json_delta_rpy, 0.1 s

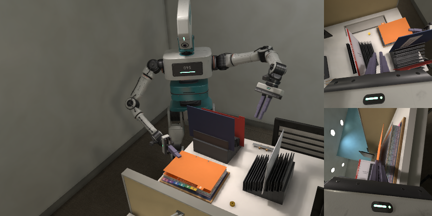R 587 -63 815, 80 60 -2, 2 -6 -100, 0. L 607 377 1099, 36 -39 -85, -64 -77 8, 11. Base. Camera 1846 84 1891, -86 -14 -50, -11 99 -11

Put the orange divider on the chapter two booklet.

{"left": {"position": {"x": -3.9, "y": 21.1, "z": -5.0}, "rotation": {"roll": 0.0, "pitch": -0.8, "yaw": 1.6}}}
